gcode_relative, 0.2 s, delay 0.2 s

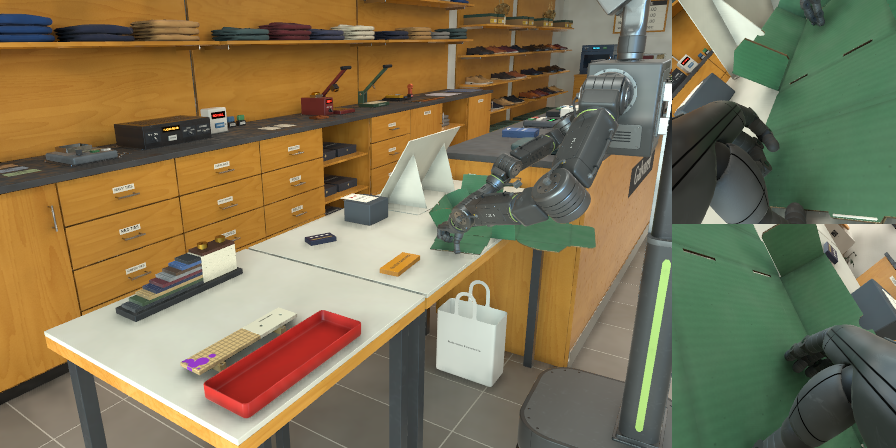R 453 -67 813, 4 2 -100, 65 76 4, 81, tips 12 -11 103, 18 90 104, 3 87 105, -11 90 102, -24 88 86. L 428 234 805, 15 -14 -98, -69 69 -21, 31, tips 10 -8 91, 13 -68 91, 6 -37 63, -8 -34 55, -18 -33 50. Base. Camera -145 1663 1372, 54 -78 -31, -83 -56 -3

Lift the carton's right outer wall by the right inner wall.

T1 G91 G1 X0.0 Y0.0 Z0.0 A0.0 B0.0 C0.0 S71.0
T1 M100 (middle) -0.4 1.2 0.0
T2 G91 G1 X1.9 Y-13.3 Z28.3 A0.4 B-0.1 C-1.5 S27.2
T2 M100 (thumb) 1.3 -2.9 -0.5
